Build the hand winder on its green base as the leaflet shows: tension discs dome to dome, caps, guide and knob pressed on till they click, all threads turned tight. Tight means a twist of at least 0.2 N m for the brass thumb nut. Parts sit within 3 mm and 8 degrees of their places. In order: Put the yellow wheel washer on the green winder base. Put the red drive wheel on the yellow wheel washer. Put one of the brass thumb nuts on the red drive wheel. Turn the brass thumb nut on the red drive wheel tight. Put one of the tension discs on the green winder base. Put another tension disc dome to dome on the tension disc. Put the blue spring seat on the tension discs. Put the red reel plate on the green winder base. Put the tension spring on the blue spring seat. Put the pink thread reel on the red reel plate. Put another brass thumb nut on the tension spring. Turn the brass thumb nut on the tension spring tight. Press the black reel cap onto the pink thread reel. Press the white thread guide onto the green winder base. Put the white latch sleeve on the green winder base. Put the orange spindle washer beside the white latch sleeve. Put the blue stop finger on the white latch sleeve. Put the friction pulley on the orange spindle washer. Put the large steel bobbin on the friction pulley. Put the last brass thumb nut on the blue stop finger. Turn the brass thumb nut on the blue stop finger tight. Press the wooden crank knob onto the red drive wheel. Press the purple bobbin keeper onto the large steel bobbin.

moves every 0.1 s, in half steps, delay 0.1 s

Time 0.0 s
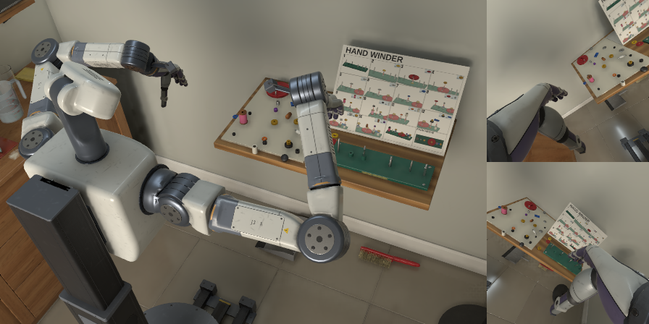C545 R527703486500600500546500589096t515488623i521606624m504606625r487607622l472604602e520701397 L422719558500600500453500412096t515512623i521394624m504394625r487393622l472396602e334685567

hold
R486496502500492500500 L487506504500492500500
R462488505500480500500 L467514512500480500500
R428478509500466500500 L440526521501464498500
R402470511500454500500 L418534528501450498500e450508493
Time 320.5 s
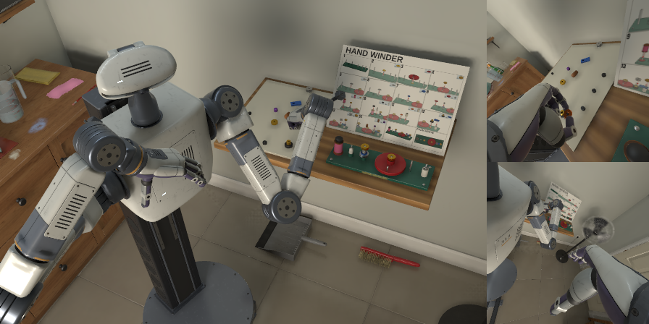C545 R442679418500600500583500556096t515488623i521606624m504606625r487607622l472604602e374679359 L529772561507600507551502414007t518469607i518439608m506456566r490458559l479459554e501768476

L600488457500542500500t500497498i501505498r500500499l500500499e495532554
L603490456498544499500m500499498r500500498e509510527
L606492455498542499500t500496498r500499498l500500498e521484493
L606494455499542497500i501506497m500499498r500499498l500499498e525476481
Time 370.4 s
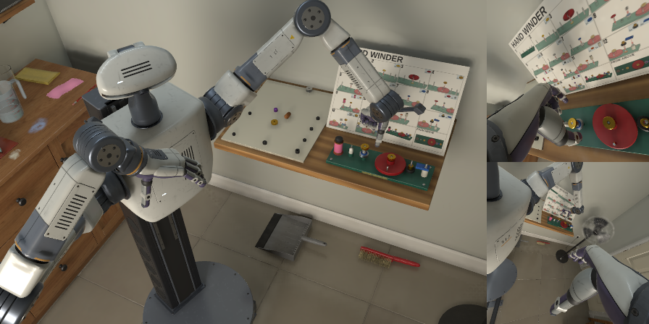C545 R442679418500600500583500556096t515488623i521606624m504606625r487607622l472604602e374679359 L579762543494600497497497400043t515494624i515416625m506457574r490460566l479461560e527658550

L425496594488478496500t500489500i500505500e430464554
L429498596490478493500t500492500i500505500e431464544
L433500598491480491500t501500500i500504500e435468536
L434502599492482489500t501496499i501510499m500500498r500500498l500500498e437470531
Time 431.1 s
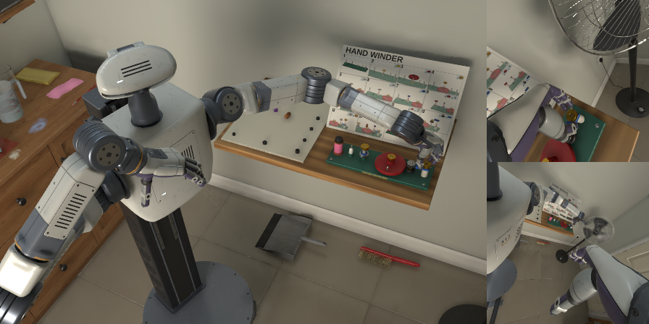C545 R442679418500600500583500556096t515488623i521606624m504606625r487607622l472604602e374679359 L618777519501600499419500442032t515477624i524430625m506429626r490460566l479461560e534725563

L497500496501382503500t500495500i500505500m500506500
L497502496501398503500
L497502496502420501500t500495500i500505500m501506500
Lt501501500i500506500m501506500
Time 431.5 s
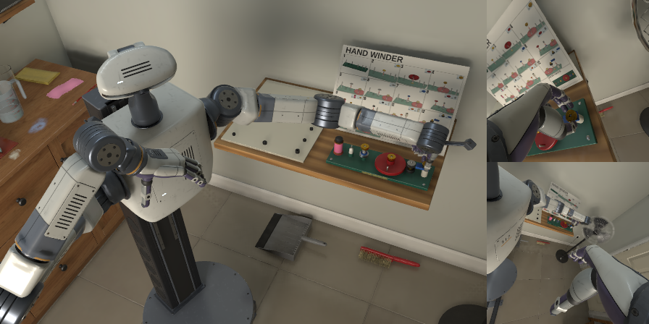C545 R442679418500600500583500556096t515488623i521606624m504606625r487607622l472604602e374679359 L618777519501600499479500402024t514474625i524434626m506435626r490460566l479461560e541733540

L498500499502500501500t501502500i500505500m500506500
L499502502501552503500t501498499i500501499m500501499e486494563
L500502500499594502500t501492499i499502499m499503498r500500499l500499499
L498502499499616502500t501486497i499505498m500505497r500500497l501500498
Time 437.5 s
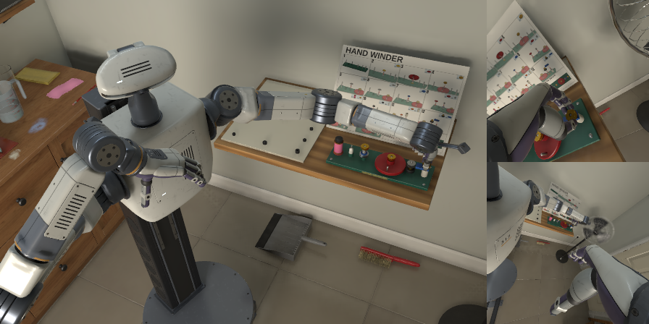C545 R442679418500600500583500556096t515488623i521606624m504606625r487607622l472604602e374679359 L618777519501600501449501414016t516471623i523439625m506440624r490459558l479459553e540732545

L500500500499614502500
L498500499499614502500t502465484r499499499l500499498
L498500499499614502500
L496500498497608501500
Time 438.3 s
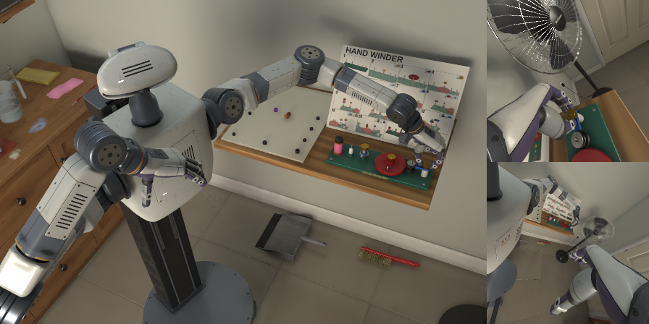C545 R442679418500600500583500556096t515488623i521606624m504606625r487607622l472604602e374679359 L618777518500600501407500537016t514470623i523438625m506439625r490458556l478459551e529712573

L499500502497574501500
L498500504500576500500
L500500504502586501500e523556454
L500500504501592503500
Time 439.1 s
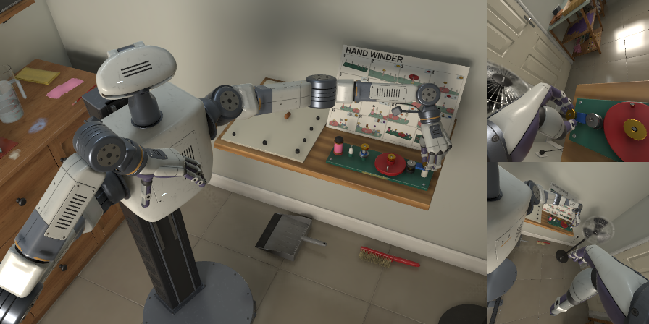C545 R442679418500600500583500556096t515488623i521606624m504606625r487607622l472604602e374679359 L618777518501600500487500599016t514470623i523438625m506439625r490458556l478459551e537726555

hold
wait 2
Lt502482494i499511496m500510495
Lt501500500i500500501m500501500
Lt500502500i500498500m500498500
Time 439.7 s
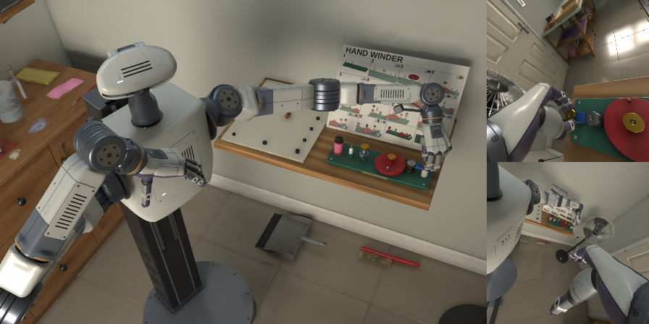C545 R442679418500600500583500556096t515488623i521606624m504606625r487607622l472604602e374679359 L618777518500600500491500600017t513471623i523439625m506439625r490458556l478459551e540725551

Lt500504500i499496500m500496500
Lt501506500i499493499m500492500r500501502l500501501
Li500492499m500492499r500503503l500502505
Lt501502501i501495500m501494500r500502506l500501504
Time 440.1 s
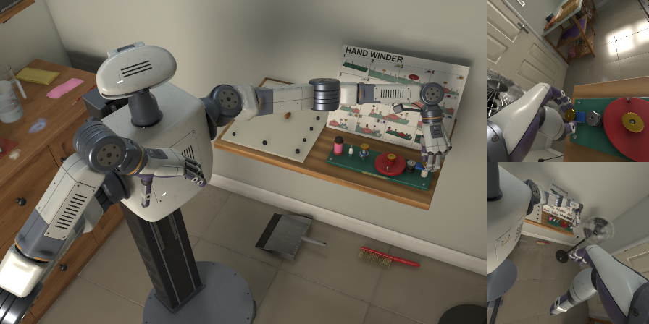C545 R442679418500600500583500556096t515488623i521606624m504606625r487607622l472604602e374679359 L618777518500600500491500600028t514476623i522433625m506432625r490458557l478459551e540725551

Lt501499501i501499500m501499500r500501504
Lr500500503l501501504
Lr500500502l501501504
Lr500500502l501501504
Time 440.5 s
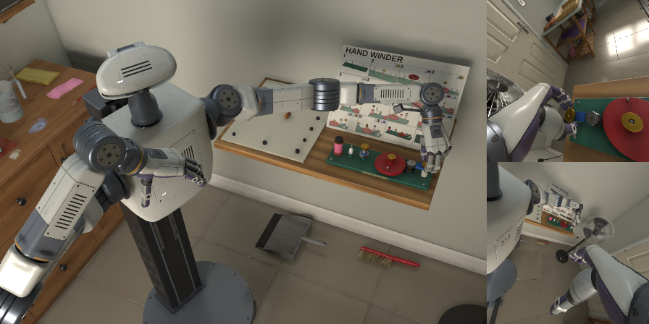C545 R442679418500600500583500556096t515488623i521606624m504606625r487607622l472604602e374679359 L618777518500600500491500600032t515477624i523430625m507429625r490460562l478460556e540725551

Lr500500502
Lr500500502
L502500501500496500500r500500502
L502500501501468498500e477494554
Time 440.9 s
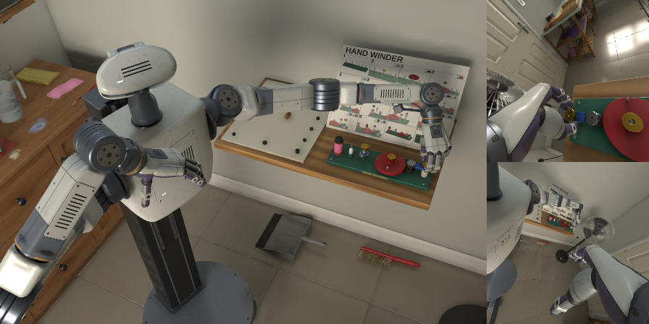C545 R442679418500600500583500556096t515488623i521606624m504606625r487607622l472604602e374679359 L618777518500600500491500600031t515476624i523430625m507430625r490460565l479461559e540725551

L501500503501436498500
L496500503500416500500
L496498498497410501500
L498498495498412499500
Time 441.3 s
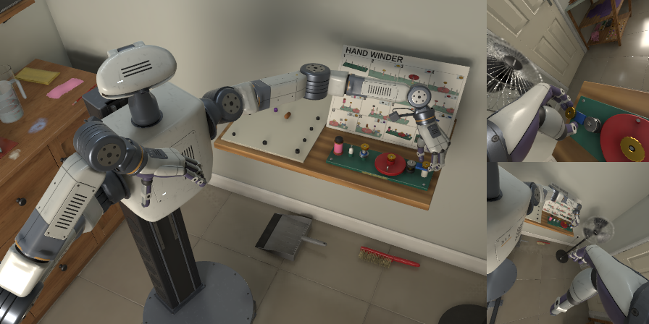C545 R442679418500600500583500556096t515488623i521606624m504606625r487607622l472604602e374679359 L618777519500600501451499587031t515476624i523430625m507430625r490460566l479461560e533722564

L498498495498418499500
L500500496498424499500
L498500499498426499500
L500502500498424499500
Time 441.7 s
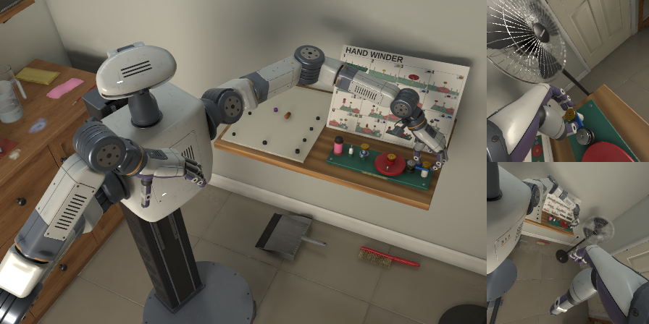C545 R442679418500600500583500556096t515488623i521606624m504606625r487607622l472604602e374679359 L618777518500600501413499549031t515476624i523430625m507430625r490460566l479461560e529712573

L502498501498422499500
L503500499500412500500
L503500499500402500500
L501500498501392498500e529566443
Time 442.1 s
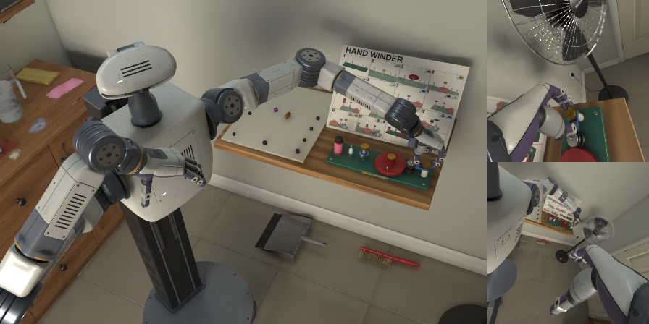C545 R442679418500600500583500556096t515488623i521606624m504606625r487607622l472604602e374679359 L618777519500600500400500496031t515476624i524430625m507430625r490460566l479461560e530714571

L500500500501388498500
L500500500500390500500
L499502497501390503500e537550396
L499502497501388503500
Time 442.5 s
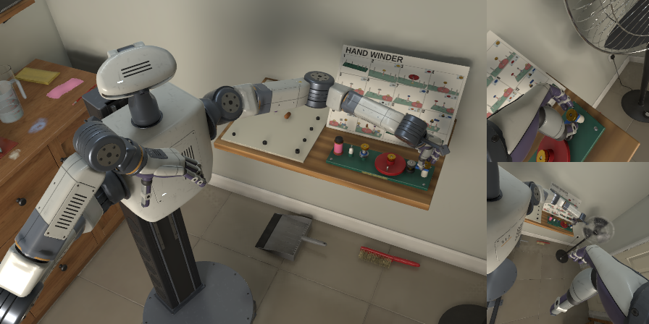C545 R442679418500600500583500556096t515488623i521606624m504606625r487607622l472604602e374679359 L618777519501600499429500429031t515476624i524430625m507430625r490460566l479461560e535727559

L499500497501390503500t500497500i500502500m500502500
L496502498501400503500t500495500i500504500m500505500
L496502498501416503500t500495500i500504500
L496500498501444503500t501500500i500504500m500505500
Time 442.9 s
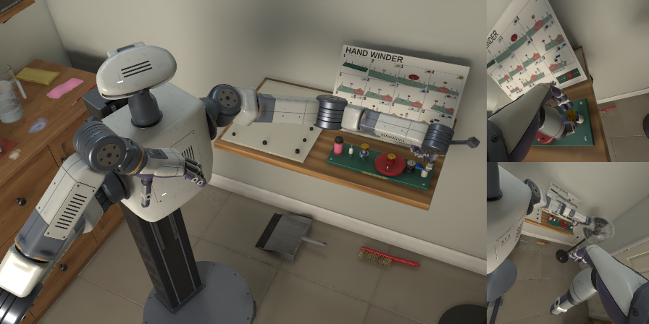C545 R442679418500600500583500556096t515488623i521606624m504606625r487607622l472604602e374679359 L618777519501600500492500400026t515474625i524433625m507433625r490460566l479461560e542732536

Lt501501500i500504500m500505500
Li500504500m500505500
L500502500500500500500t500501500i500504500m500505500
Li500505500m499500500
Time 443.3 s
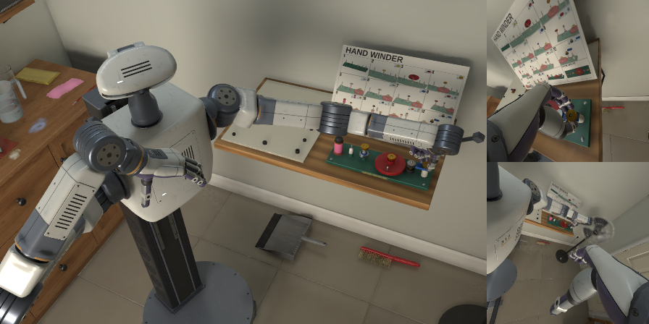C545 R442679418500600500583500556096t515488623i521606624m504606625r487607622l472604602e374679359 L618777519500600500510500400022t515475625i524437625m507438626r490460566l479461560e544730526

L499502497t500495499i500501500m499502499
Lt501479494i499508497m499509496r500499498l500499498
Lt503466487i497515494m499516492r500500497l501500497
L500500500500504500500t503470489m500514493l501500497
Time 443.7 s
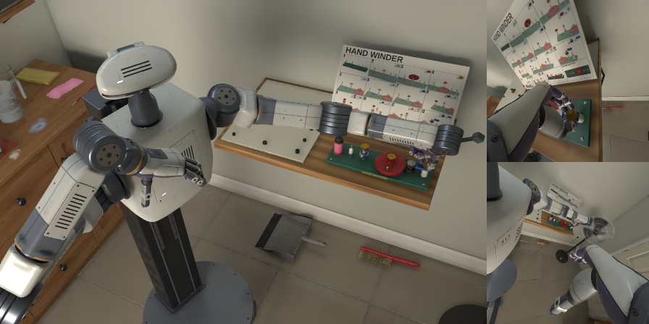C545 R442679418500600500583500556096t515488623i521606624m504606625r487607622l472604602e374679359 L618777518500600500510500400017t515472624i524438625m506440625r490460565l479461559e544730526

L500500500500514500500t502474491i497514495m500513494r500500497l501500497
L500500500500520500500t502474490r500500497
L500500500500518500500l500500498
L500500500500520500500r500500497l500500498
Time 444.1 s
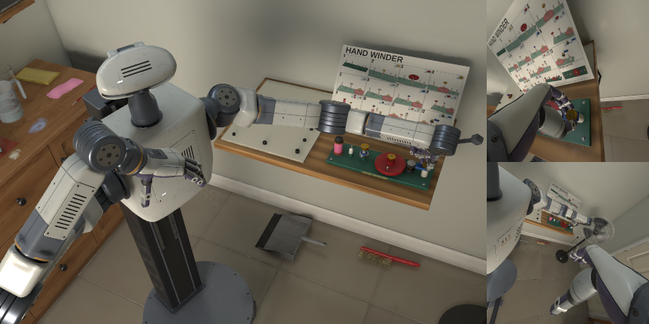C545 R442679418500600500583500556096t515488623i521606624m504606625r487607622l472604602e374679359 L618777518500600500501500400017t516471624i523438625m506440625r490460561l479461555e544731529

L500500500500538500500
L500500500500560500500r500499497l500499498e484498575
L500500500500572500500
L500500500500574500500
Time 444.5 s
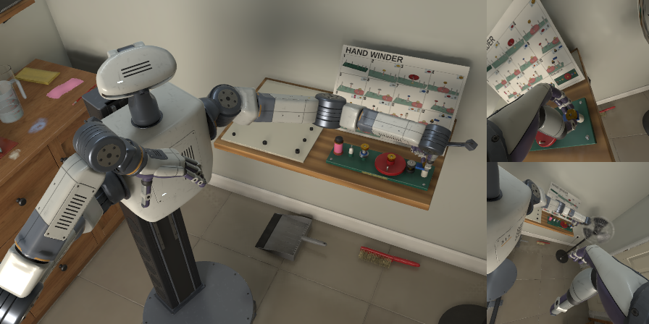C545 R442679418500600500583500556096t515488623i521606624m504606625r487607622l472604602e374679359 L618777519500600501471501404017t516471624i523438625m506440625r490460558l479460553e542732538

L500500500500574500500t502471489i498516494m499514493r499499499l500499499
L500500500500574500500t502467486i498518493m499516492
L500500500499574502500t503464483i497520491m499518490r500499499l500499499
L500500500499574502500r500498499l500499499
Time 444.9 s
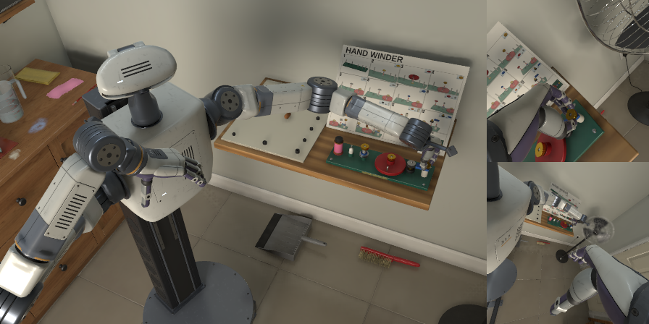C545 R442679418500600500583500556096t515488623i521606624m504606625r487607622l472604602e374679359 L618777519500600501424501435016t516470624i524438625m505440625r490459557l478459552e536727557

L500500500498574499500
L500498500498572499500i497521491m502517491
L499498502500572500500
L500498500499572502500t500465484
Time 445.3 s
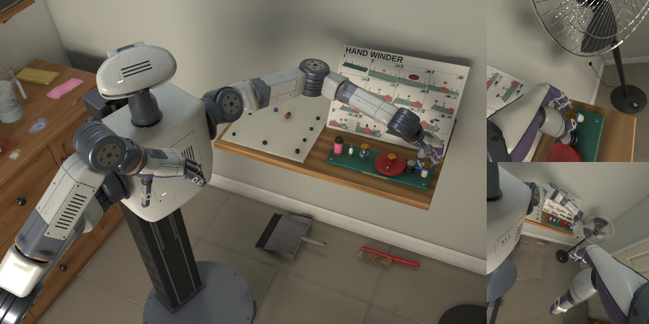C545 R442679418500600500583500556096t515488623i521606624m504606625r487607622l472604602e374679359 L618777519500600501402500479016t522470624i522436625m508441624r490457556l478458551e531718568

L501500498500494500500t495465483m498516492
hold
Li499523491m497513494
hold
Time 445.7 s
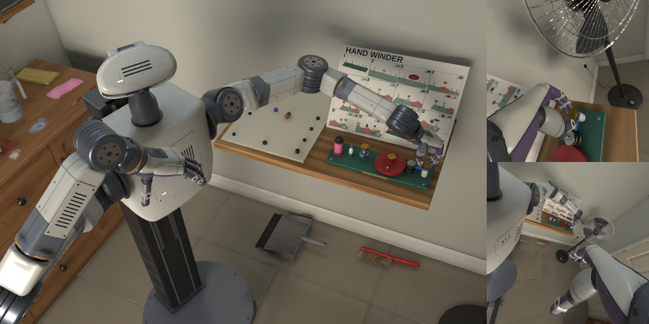C545 R442679418500600500583500556096t515488623i521606624m504606625r487607622l472604602e374679359 L618777520500600502403501477015t516470624i522437625m508442624r490457556l478458551e531718568

hold
L500498496498516499500i494521492m498514493
L500498496500530500500
L502498496500526500500
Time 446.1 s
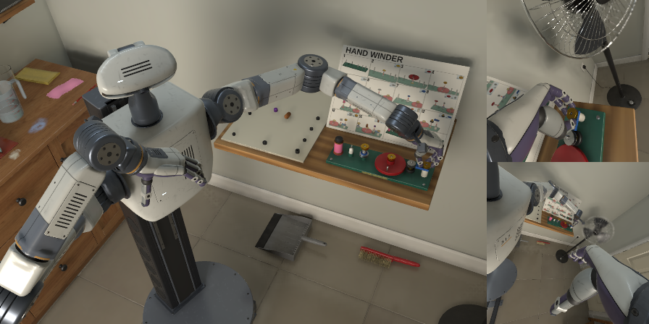C545 R442679418500600500583500556096t515488623i521606624m504606625r487607622l472604602e374679359 L618777519501600501401501483014t515469623i525437626m505443624r490457556l478458551e531718569

Lt502466484i496524490
hold
hold
hold
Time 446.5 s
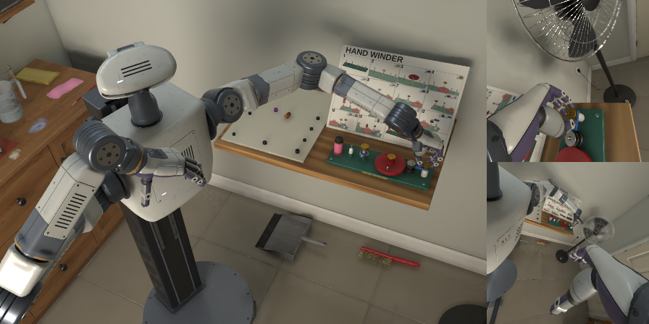C545 R442679418500600500583500556096t515488623i521606624m504606625r487607622l472604602e374679359 L618777519501600501400501491013t515469623i525437625m503444624r490457556l478458551e530716570

L500498500499530502500
L500500500499556502500
L500498500500548500500
L501498498500522500500
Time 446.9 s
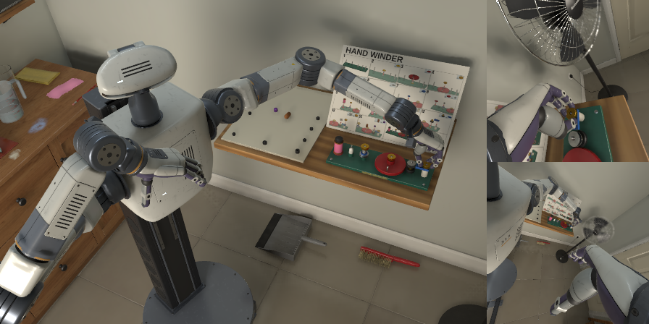C545 R442679418500600500583500556096t515488623i521606624m504606625r487607622l472604602e374679359 L618777520500600501401500514012t515468623i526436626m503446623r490457556l478458551e529713572

Lt505465484i494528488m502511495
L498498495
hold
L494500490499512502500t513472486i496525491m498514492
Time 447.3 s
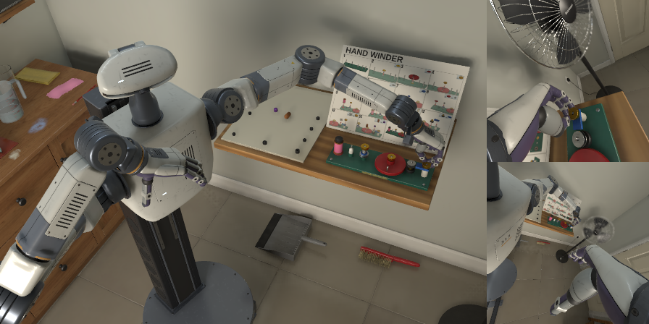C545 R443679418500600500583501556096t515488623i521606624m504606625r487607622l472604602e374679359 L620777520501600501402501518000t508451617i523440625m508447624r490457556l478458551e529712572

L487500491499534502500t511480490i497523491
L486500493499540502500m497517490
L487502495499526502500t512481490i495523490m498520489
L487504495501510503500t512480489i495524490
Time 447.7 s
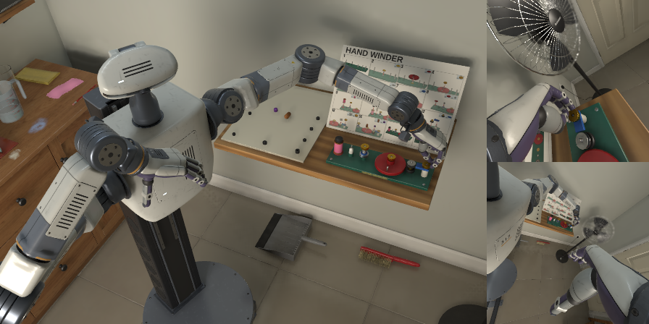C545 R443679418500600500583500556096t515488623i521606624m504606625r487607622l472604602e374679359 L620777519501600501407501536000t507449617i524441626m506446624r490457556l478458551e529711573

hold
Lt512479489m498520489
L488504496t512479488i496525489m498521488
L494502499i497526489
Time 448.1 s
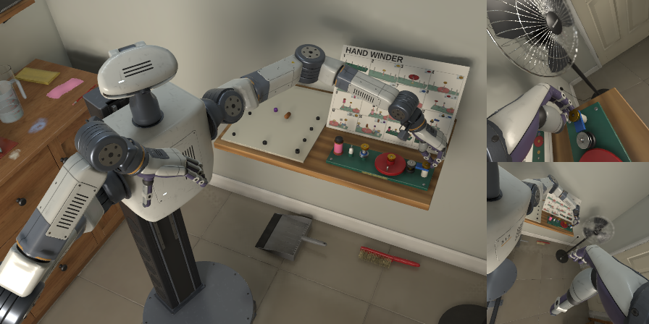C545 R443679418500600500583500556096t515488623i521606624m504606625r487607622l472604602e374679359 L620776519501600501408501538000t507449618i522440626m507445626r490457556l478458551e529711573

L498498499t512479488i495526489m498523487
L496480500
L492462503t510480489m498523486
L490456506t508492496i497511494m499515491r500501502l500501501
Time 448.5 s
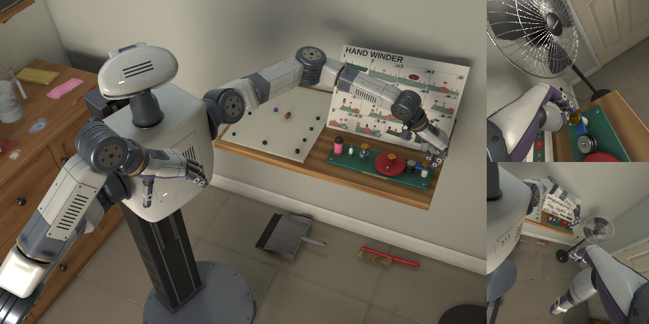C545 R443679417499600500583500556096t515488623i521606624m504606625r487607622l472604602e374679359 L621774518501600501408500538000t510447618i522453623m507444627r490457556l478458551e529712572

L496468504t506514504i503483504m499498496r500501504l501501503
L502486501t504530507i503469507m499487498r500503507l501503506
Lt503530506i503477505m498486499r500502508l501502507
Lt503523504i501481503m499487501r500501505
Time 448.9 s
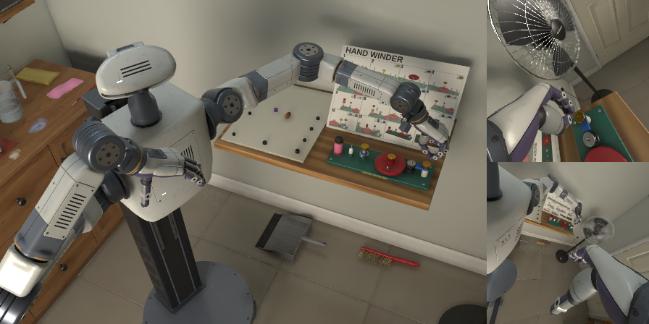C545 R442679418500600500583500556096t515488623i521606624m504606625r487607622l472604602e374679359 L620769519500600501408500538011t513464623i523439624m507437625r490460561l479461555e529710573

Lr500500502
Lr500500501l500500501
Lr500500501
hold
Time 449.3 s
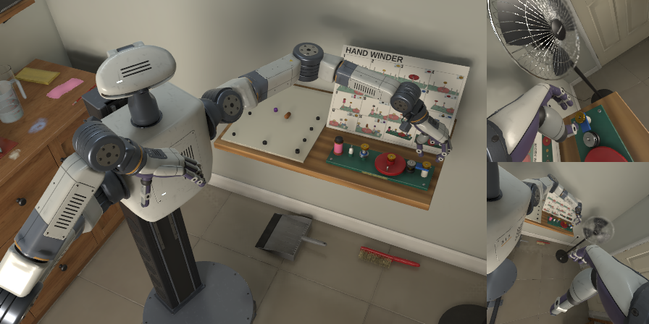C545 R442679418500600500583500556096t515488623i521606624m504606625r487607622l472604602e374679359 L620769519500600501408500538036t515479624i524428626m506427626r490460565l479461559e529710573

L503502499
hold
hold
hold
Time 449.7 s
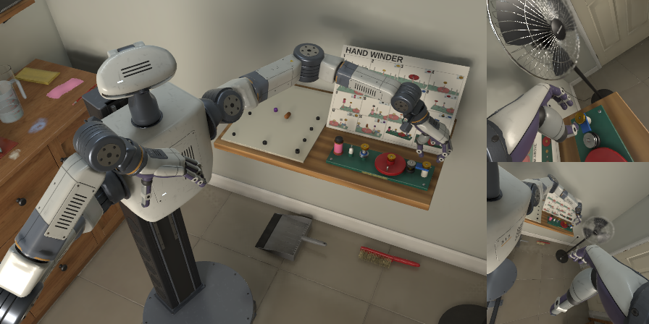C545 R442679418500600500583500556096t515488623i521606624m504606625r487607622l472604602e374679359 L620769519500600501408500538037t515479624i524428626m506427626r490460566l479461559e529710573

hold
Lt500511500i500488500m500488500
Lt500523500i500476500m500477500
Lt500528500i500472500m500469500
Lt500523499
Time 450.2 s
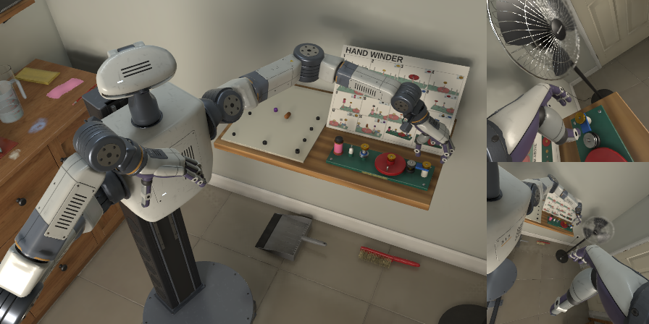C545 R442679418500600500583500556096t515488623i521606624m504606625r487607622l472604602e374679359 L620769519500600501408500538069t515494625i524410626m506411626r490460566l479461559e529710573

Lt500513498i500491499m500488499
Li500495499
hold
hold
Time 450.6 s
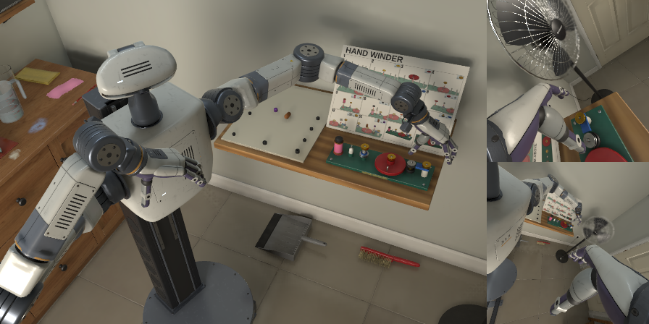C545 R442679418500600500583500556096t515488623i521606624m504606625r487607622l472604602e374679359 L620769519500600501408500538096t515512623i524395625m506394625r490460566l479461559e529710573

hold
L498502499500492500500
L498504499500482500500t500495501i500508501m500506500
L496504498498472499500t500488501i500515501m500512500
L496506498498468499500t500485501i500514501m500512500
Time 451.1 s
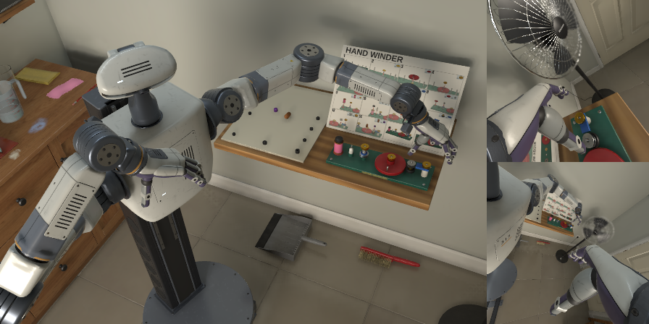C545 R442679418500600500583500556096t515488623i521606624m504606625r487607622l472604602e374679359 L620769519500600501406500533096t515511623i524396625m506395625r490460566l479461559e529710573

L496506498500462500500t500487500i500512500m500512500
L496508498500460500500t500487500i500512500m500512500
L497506496500460500500t500487500i500511500m500512500
L497506496500462500500t500487500i500512500m500512500
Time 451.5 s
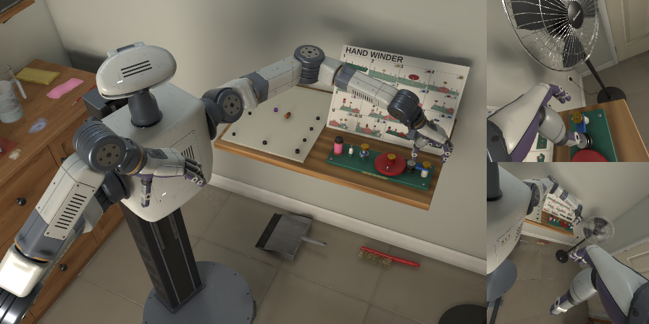C545 R442679418500600500583500556096t515488623i521606624m504606625r487607622l472604602e374679359 L619771519500600500400500509066t515494624i524414625m506411625r490460566l479461559e529712572

L496506496500464500500t500489500i500510500m500512500
L496506498500470500500t500492500i500506500m500510500
L496504498500478500500t500498500i500504500m500505500
L498502499500486500500t500498500m500503500
